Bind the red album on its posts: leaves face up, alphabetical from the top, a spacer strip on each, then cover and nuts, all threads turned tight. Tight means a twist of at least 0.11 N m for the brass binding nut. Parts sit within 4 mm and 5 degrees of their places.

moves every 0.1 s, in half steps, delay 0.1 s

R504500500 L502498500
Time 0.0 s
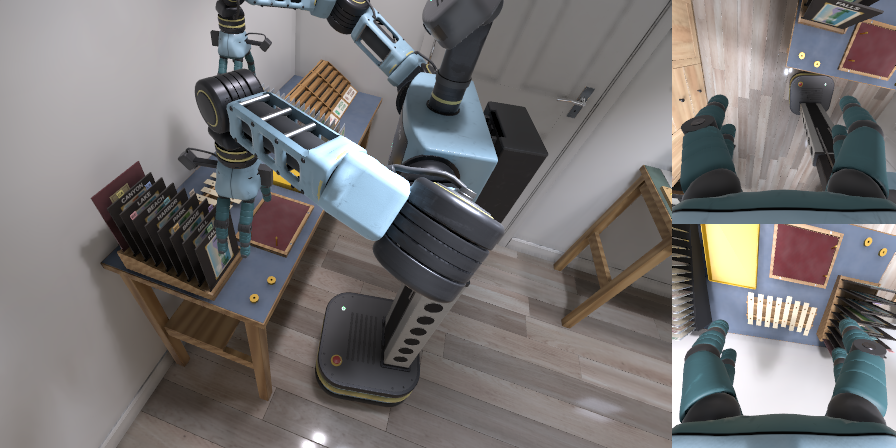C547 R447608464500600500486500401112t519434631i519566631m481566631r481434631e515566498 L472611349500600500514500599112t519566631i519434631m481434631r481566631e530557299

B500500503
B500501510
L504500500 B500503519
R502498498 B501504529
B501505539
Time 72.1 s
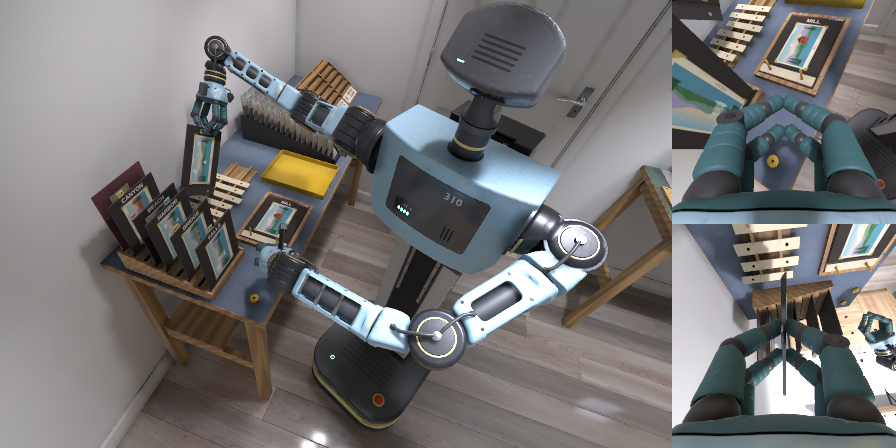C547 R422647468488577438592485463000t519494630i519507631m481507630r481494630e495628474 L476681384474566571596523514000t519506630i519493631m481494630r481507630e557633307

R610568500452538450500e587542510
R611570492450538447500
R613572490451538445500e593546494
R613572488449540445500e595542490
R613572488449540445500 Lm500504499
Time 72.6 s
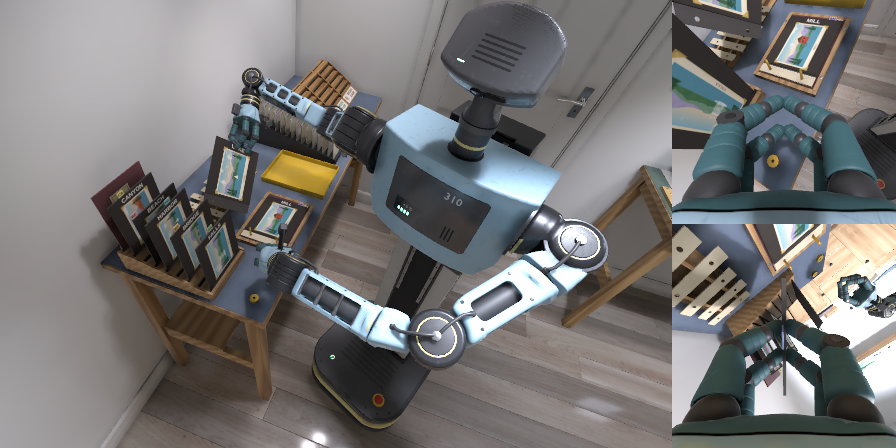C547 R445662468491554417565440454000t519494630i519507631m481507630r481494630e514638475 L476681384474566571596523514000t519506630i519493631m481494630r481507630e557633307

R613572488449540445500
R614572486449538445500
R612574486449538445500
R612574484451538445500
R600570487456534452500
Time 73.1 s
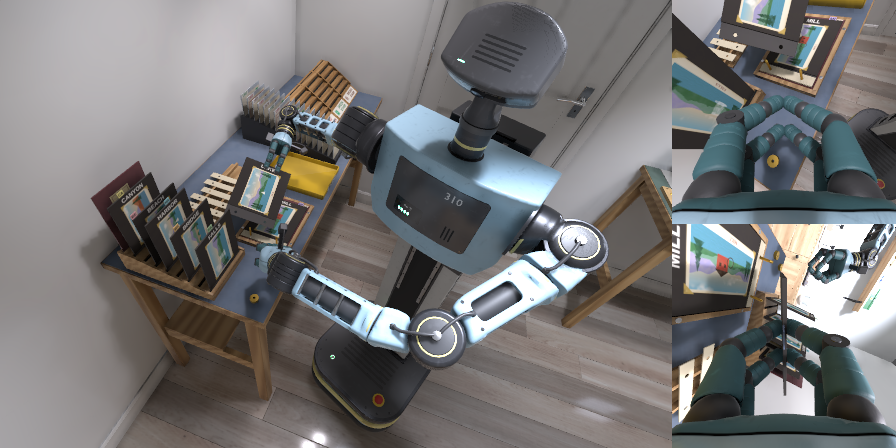C547 R469677465479525405522407470000t519494630i519507631m481507630r481494630e535647469 L476681384474566571596523514000t519506630i519493631m481494631r481507630e557633308

R579562489465526463500
R553550491476518476500
R529534494487508487500
R512520497
hold
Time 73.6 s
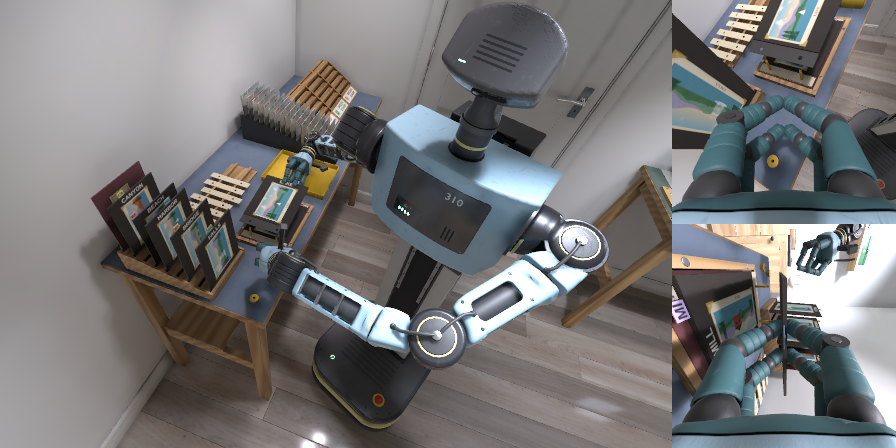C547 R482688463468511406497401489000t519494630i519507631m481507630r481494630e545651462 L476681384474566571596523514000t519506630i519493631m481494631r481507630e556633308

Rt500526483
hold
Lm500503498r500497498
hold
hold
Lr500497499
Lm500503499
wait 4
R502500498
hold
hold
Lm500504499
hold
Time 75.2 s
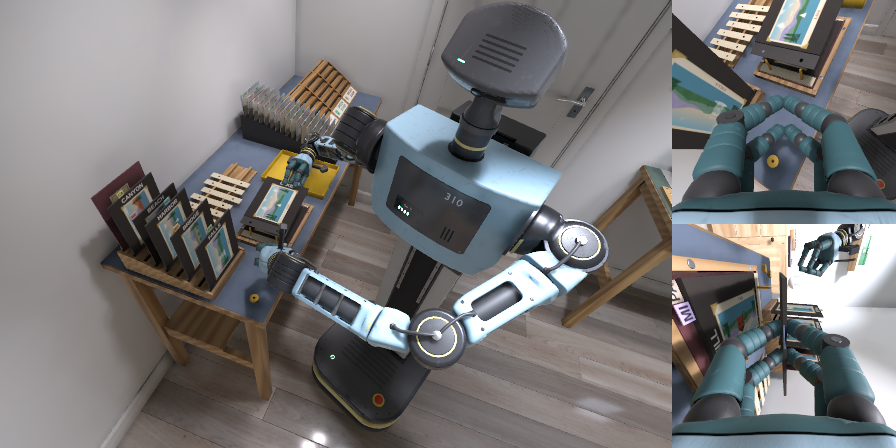C547 R482689462469511406497401489000t519494630i519507631m481507630r481494630e545652462 L476681384474566571596523514000t519506630i519493631m481494631r481507631e556633308

Lr500496499
Ri500458463m500461466
R502502498
R502510496500502500500
R503514494
R503514494500502500500
R503512494
R502512496502502500500
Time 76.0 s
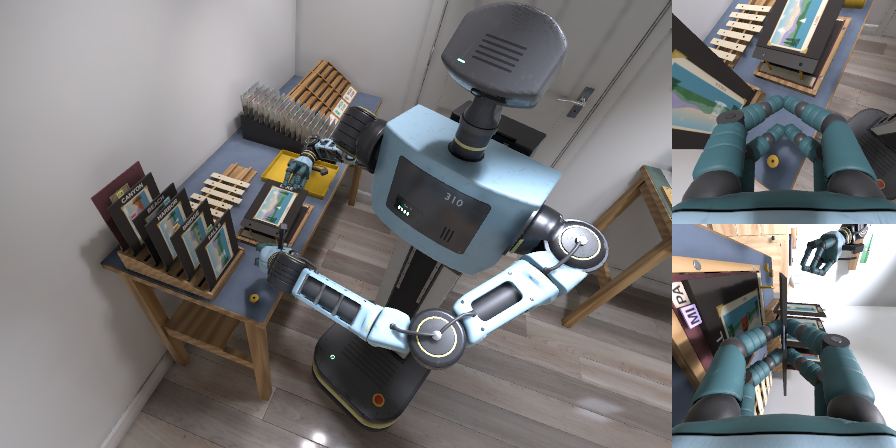C547 R482692462468511406496401489000t519494630i519507631m481507630r481494630e545652461 L476681384474566571596523514000t519506630i519493631m481494631r481507631e556633308

R502514498
R502516498
R502514500
R502512500
R502508500
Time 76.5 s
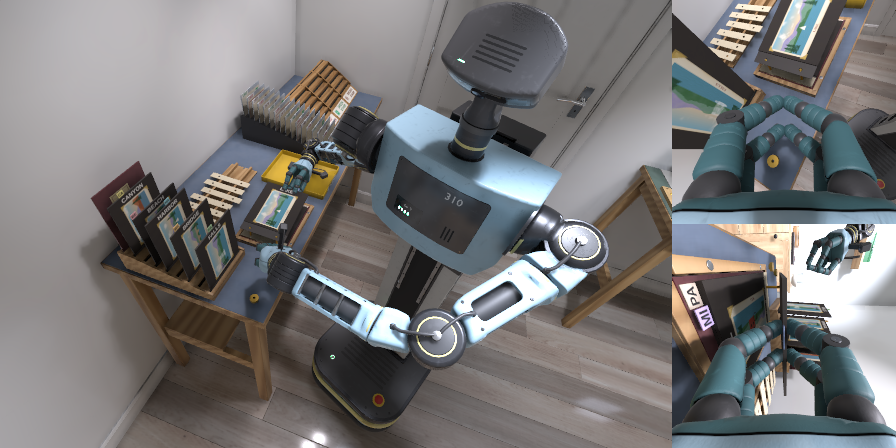C547 R482695461467512406496401488000t519494630i519507631m481507630r481494630e544653461 L476681384474566571596523514000t519506630i519493631m481494631r481507631e556633308

Lr500497498
R502500498 Lm500503498
hold
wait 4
R502500498502500498500t500521488i500463470m500465473r500534474
R502504498508500497500t500515492i500469479m500472481r500527482
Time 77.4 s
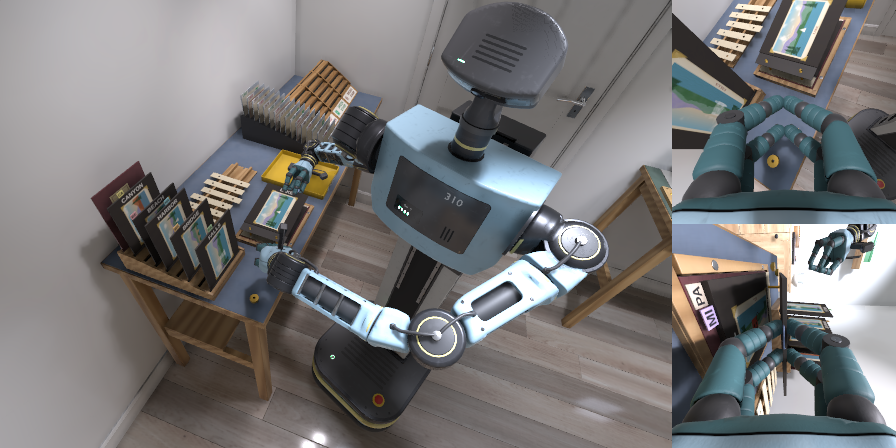C547 R482696461467512406496401488000t519494630i519507631m481507630r481494630e543653461 L476681384474566571596523514000t519506630i519493631m481494630r481507630e556633308

R500508498519498494500t500510496i500477486m500480488r500519489
R500512498527498492500t500506498i500482490m500485492r500514493
R500514498533498491500t500505499i500486493m500488494r500511495
R500516496535500489500t500504498i500488494m500491495r500508496
R502516498537500487500t500504498i500491495m500493496r500507497
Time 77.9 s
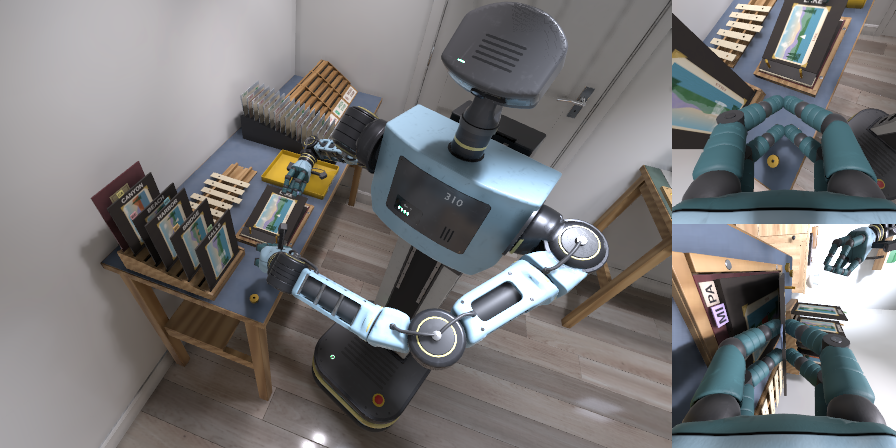C547 R481698461469527409492404475000t519492631i519507631m481507630r481493631e547651461 L476681384474566571596523514000t519506630i519493631m481494630r481507630e556633308

R502518496537500487500t500504498i500492496m500494497r500506497
R502518498535500487500t500504499i500494498m500496499r500506498
R500516498533500489500i500494498m500497499r500506498
R500512498527500492500t500504499i500495498r500506498e516494495
R502508498518500496500m500498499e511502491
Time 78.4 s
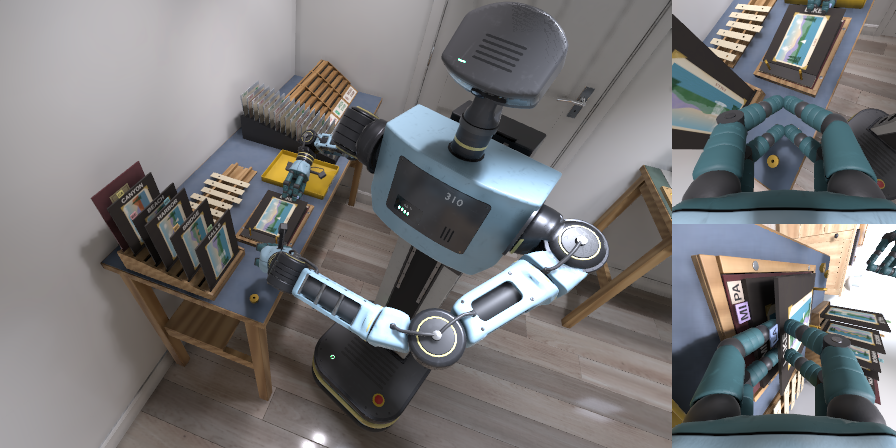C547 R481703461473552419483415450001t519490632i519507631m481507630r481490632e553647461 L476681384474566571596523514000t519506630i519493631m481494630r481507630e556633308

R502504498510500497500t500504498i500496498r500506497e505506492
Rm500499500
hold
Ri500496499r500506498
hold
hold
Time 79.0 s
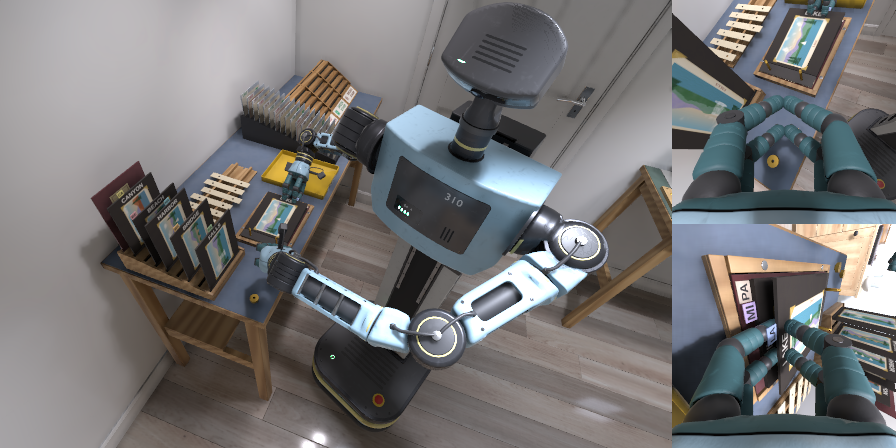C547 R481704461474560424481420444002t519490632i519508631m481508630r481490632e555647460 L476681384474566571596523514000t519506630i519493631m481494630r481507630e556633308

Rm500499500
R502498502504500500500t500502499i500498499r500503499
R503496506508500499500t500499500i500500499m500499500r500500499
R507492517514498497500t500498500i500502500m500502500r500498500e504492504
R507486531522494496500t500496500i500504500m500505500r500496500e502494504
R500478542530482501500t500490499i500511500m500512500r500490499e489492515
R487474551536464507500t500489499i500512500m500512501r500489499e473484532
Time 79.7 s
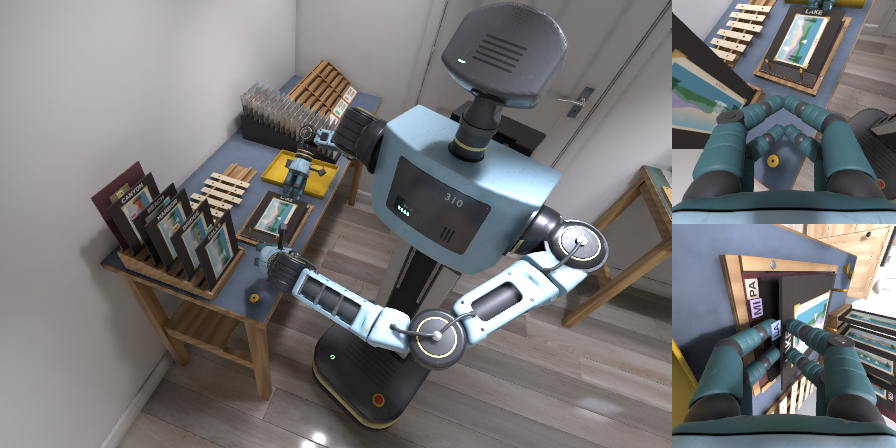C547 R482703464477567429481426436008t519486632i519511631m481511630r481487632e555646461 L476681384474566571596523514000t519506630i519493631m481494630r481507630e556633308

R473470556541446516500t500490498i500509500m500509500r500493499e456474546
R461468557542432522500t500497499m500504500e440482545
R451468550542422526500t500501500m500501500e434486540
R442470539540416530500e432484538
R435472526537412531500t500502500e434476538
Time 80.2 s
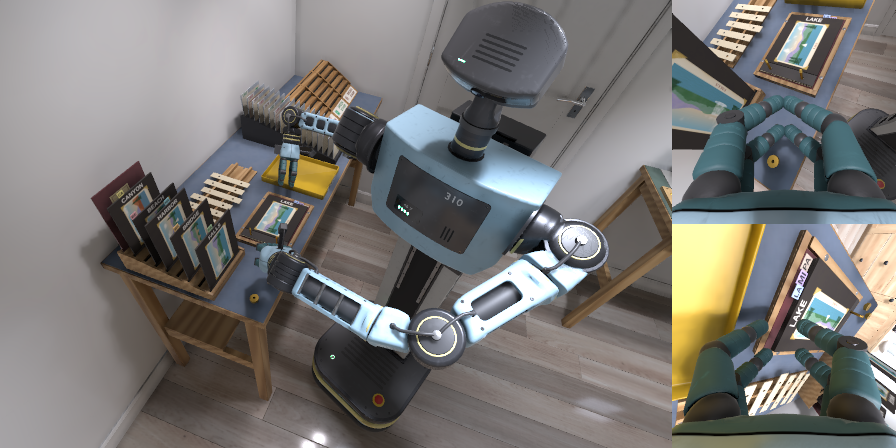C547 R475698476494584446524448418028t519477631i519521631m481521631r481479631e546643468 L476681384474566571596523514000t519506630i519493631m481494630r481507630e556633308

R430472516535410531500e433484530
R427474510533408531500t500501500e434494518
R425476507531408531500e438492517
R427478506529408531500e443490513
R431484506526406528500e441496507
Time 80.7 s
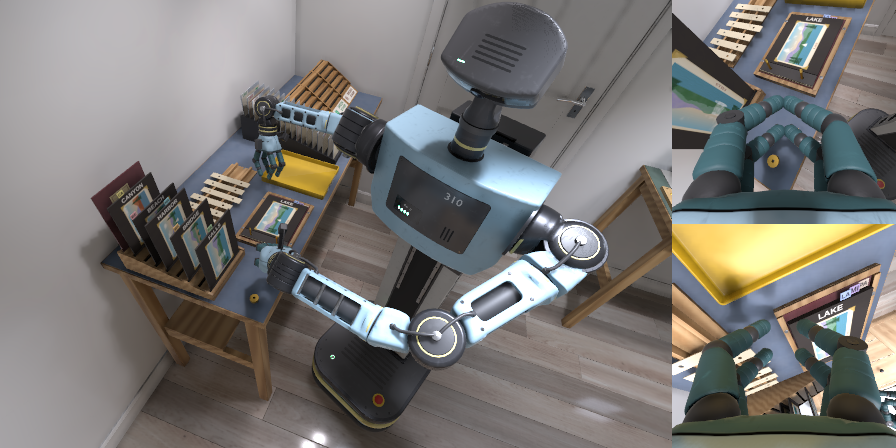C547 R460693481504595468581479446026t519479631i519521631m481521631r481479631e532640474 L476681384474566571596523514000t519506630i519493631m481494630r481507630e557633308

R433492508520402526500e439492507
R435500510516400520500e435484508
R435506510513398517500e432488502
R437508511511398515500e432492498
R437508511511398513500e434488496
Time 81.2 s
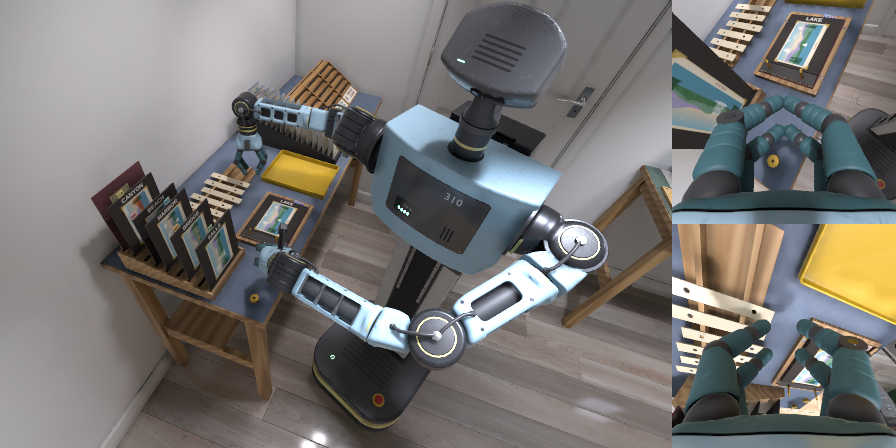C547 R445692483505599484599497514026t519479631i519521631m481521631r481479631e519637476 L476681384474566571596523514000t519506630i519493631m481494630r481507630e557633307

R439508511513398513500e438490495
R439508511511398513500e443494489
R439508511511398513500e447490489
R445510509511406513500e453486492
R453516508509418511500
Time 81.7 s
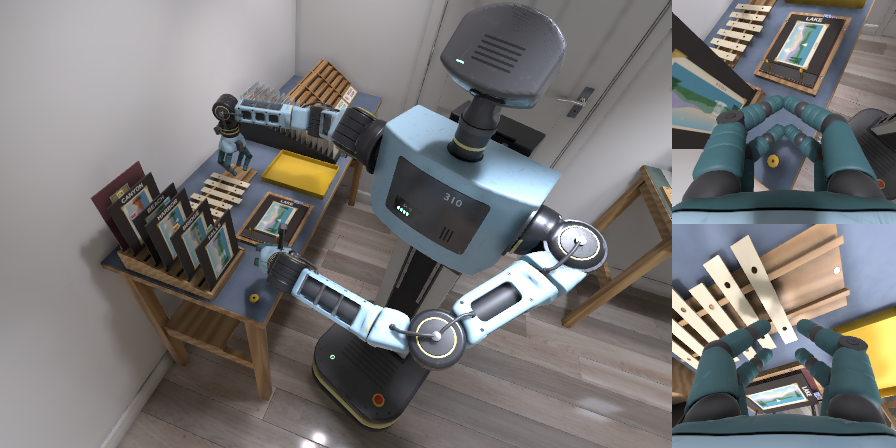C547 R431695485504600496562501579026t519479631i519521631m481521631r481479631e505635475 L476681384474566571596523514000t519506630i519493631m481494630r481507630e557633307

R467518505505440508500
R482518504503466506500
R494512501502484504500
hold
hold
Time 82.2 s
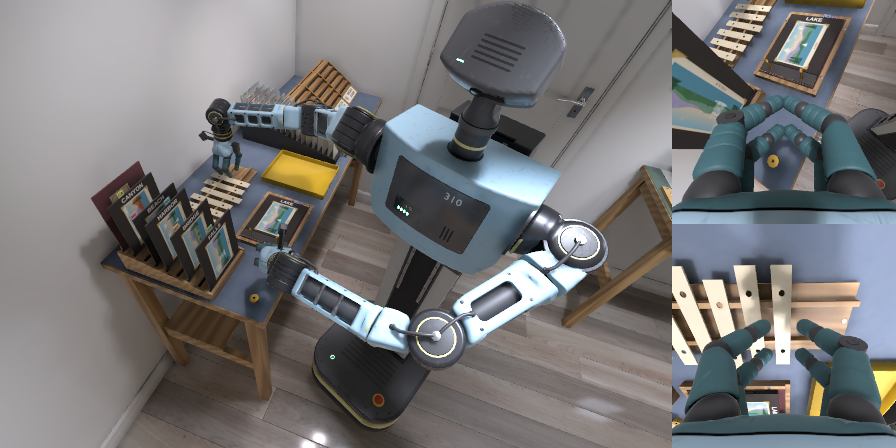C547 R425698487500600500531500595026t519479631i519521631m481521631r481479631e500633474 L476681384474566571596523514000t519506630i519493631m481494630r481507630e557633307

R504500500
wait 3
R504502498i500499500r500501500
R502508498i500500501
R502518498
R502526500
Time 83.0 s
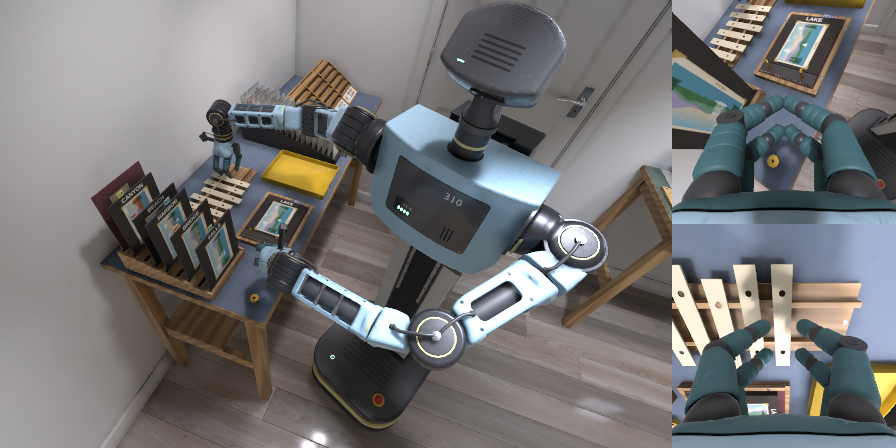C547 R425699486500600500531500595026t519479631i519521631m481521631r481479631e500634474 L476681384474566571596523514000t519506630i519493631m481494630r481507630e557633307

R502532500
R502532498i500500499
R502526498
R504518498
R504508500500502500500
